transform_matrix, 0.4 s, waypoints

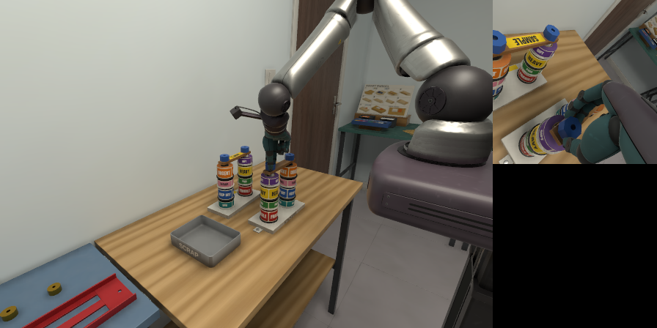R 460 -14 1010, 1 0 -100, 45 -89 0, 21, tips 12 27 124, 26 62 125, 7 63 125, -10 43 56, -22 42 51. Base. Camera 61 599 1283, 59 -73 -35, -78 -63 0
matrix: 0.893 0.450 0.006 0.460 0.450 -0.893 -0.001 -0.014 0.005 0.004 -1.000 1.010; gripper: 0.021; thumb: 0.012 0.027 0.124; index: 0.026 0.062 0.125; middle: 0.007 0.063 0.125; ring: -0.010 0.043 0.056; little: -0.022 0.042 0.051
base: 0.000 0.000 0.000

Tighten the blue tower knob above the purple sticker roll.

matrix: 0.865 -0.501 0.000 0.461 -0.501 -0.865 -0.007 -0.012 0.004 0.006 -1.000 1.011; gripper: 0.006; thumb: 0.022 0.066 0.106; index: 0.021 0.042 0.116; middle: 0.005 0.044 0.115; ring: -0.010 0.042 0.057; little: -0.021 0.042 0.051
